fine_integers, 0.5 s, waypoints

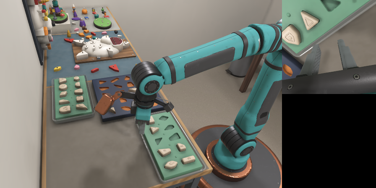R 625 5 80, 0 -1 -100, 39 92 -1, 34. Base. Camera 824 493 673, -27 -72 -64, -95 31 6
62454,453,8026,6278,30740,-129,3414,0,0,0

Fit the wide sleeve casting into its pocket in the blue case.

57756,10538,7260,2567,31335,-35,3414,9,1,6
